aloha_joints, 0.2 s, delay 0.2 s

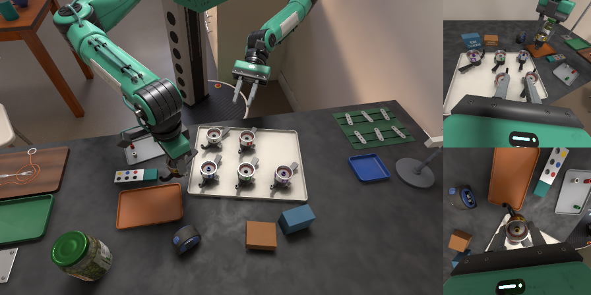R joints 68 72 -67 70 84 -90 -83, 577 -668 133, 0 1 -100, -98 19 0, 49. L joints 69 -11 -88 73 -136 32 29, 566 -383 147, 32 -82 -48, -93 -36 0, 34. Torso joints 583. Camera 901 -853 655, -41 46 -79, 74 67 0
[1.213, -0.190, -1.527, 1.273, -2.374, 0.558, 0.499, 0.31, 1.192, 1.256, -1.166, 1.215, 1.460, -1.567, -1.448, 0.45, 0.583]

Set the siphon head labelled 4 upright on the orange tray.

[1.213, -0.189, -1.527, 1.273, -2.373, 0.558, 0.498, 0.31, 1.181, 1.229, -1.172, 0.931, 1.446, -1.512, -1.538, 0.36, 0.582]
